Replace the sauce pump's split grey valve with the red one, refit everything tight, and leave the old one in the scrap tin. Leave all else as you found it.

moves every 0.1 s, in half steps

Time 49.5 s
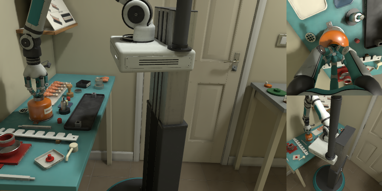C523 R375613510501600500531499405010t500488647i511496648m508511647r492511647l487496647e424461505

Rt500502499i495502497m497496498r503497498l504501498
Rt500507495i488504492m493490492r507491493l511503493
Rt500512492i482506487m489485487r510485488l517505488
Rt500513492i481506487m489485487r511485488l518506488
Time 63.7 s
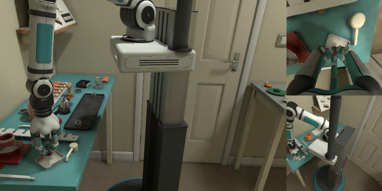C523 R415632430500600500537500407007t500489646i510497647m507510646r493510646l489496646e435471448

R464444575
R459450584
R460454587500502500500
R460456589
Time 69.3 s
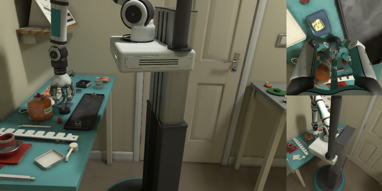C523 R399630525500600500525500403044t500470646i528491646m517524647r482525646l472491646e422467519

R504534501
R502516501
hold
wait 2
Rt500502500i497501500m498496499r501498500l502501500
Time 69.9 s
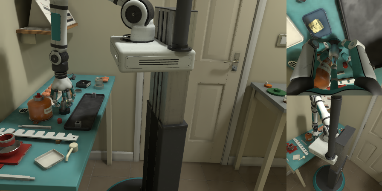C523 R399633525500600500525500403044t500470646i528491646m517524647r482524646l472491646e420471519

Rt500506500i494502500m496493499r503495500l506502500
Rt500509500i491503500m494491499r505493500l509503500
Rt500511500i489503500m493491500r507491500l511504500
Rt500511500i489504500m494492500r507491500l511504500
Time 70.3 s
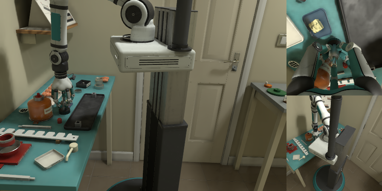C523 R399633525500600500525500403026t500479647i520493647m512517647r487517647l480493647e420471519

Rt500502499i496501498m497496498r503496499l504501498
Rt500510493i485505490m490486489r508489491l514504490
Rt500517488i475508482m484478481r514480483l524507482
Rt500515491i480507487m488482486r511485488l520507487
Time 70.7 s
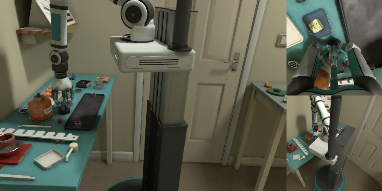C523 R399633525500600500525500403023t500480646i519494646m511516646r488516645l481493646e420471519

Rt500513492i482506488m489483488r510487490l518506489
hold
Rt500513493
hold
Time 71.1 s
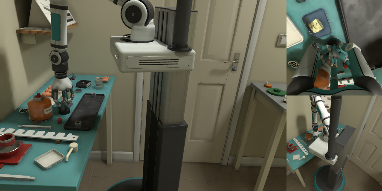C523 R399633525500600500525500403024t500480645i519494646m511516646r488516645l481494646e420471519

R502488501
R502466501498496499500
R499440498498484499500
R495414495500466500500
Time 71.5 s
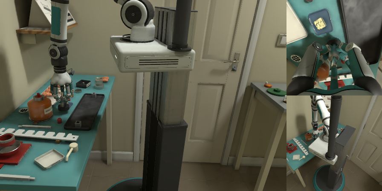C523 R399624525500600500533500406024t500480646i519494646m511516646r488516645l481494646e423465518

R488400491500450500500t500514492i481507488m489481487r511486490l519506488
R477398486500440500500t500516491i478508486m487479485r513484488l522507486
R464404478500436500500t500518490i475508484m485477482r514482486l524508484
R454414471500436500500t500519489i474509483m484476481r515480485l525508483
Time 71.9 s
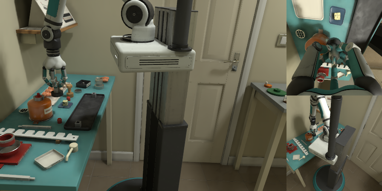C523 R392603521500600500571500430023t500480645i519494646m511516646r488516645l481494645e435449512

R445430467500440500500
R437446463500446500500m485476481
R437468463500456500500
R443492466500464500500
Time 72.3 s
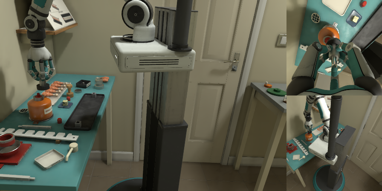C523 R379593512500600500592500461023t500480645i519494646m512516646r488516645l481494645e438446506

R459516477498474499500
R480534489498486499500
R496540499499494502500
R502536501
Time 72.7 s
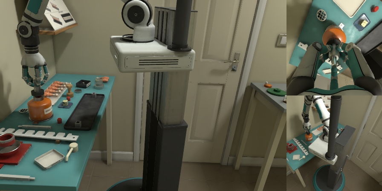C523 R375601510500600500596500471023t500480645i519494646m512516646r488516645l481494645e431452505

R504528501
R502518501
R502510501
hold
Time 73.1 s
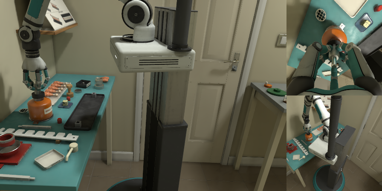C523 R375604510500600500596500471023t500480645i519494646m512516646r488516645l481494645e428455505

hold
Rt500514492i480507488m488481487r511485490l520506489
Rt500505498i493503497m496493496r504495497l507502497
Rt500499500i501500500m500500501r500501500l499500500
Rm500501500
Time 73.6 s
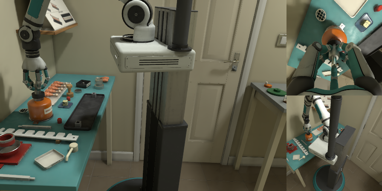C523 R375604510500600500596500471026t500478646i520493646m512517647r487517646l480493646e428455505

Rm500500499r500500499
Rt500500499i500500499m500500499r500500499l500500499
Rt500497500i502499500m502502500r499502500l498499500
R502500501t500492500i508497500m505506500r496506500l493498500
Rt500488501i512496501m508510500r493510501l488496501
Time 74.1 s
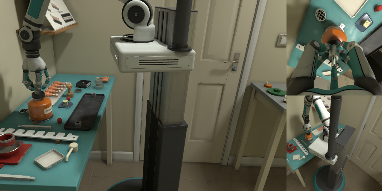C523 R375605510500600500596500471036t500473646i525491646m515521646r485521645l476492646e428455505

Rt500488500i513496500m508511500r492511501l487496500
Rt500488500i512497500m507510500r492511501l488496500
Rt500491500i510497500m506509500r494509500l490497500
hold
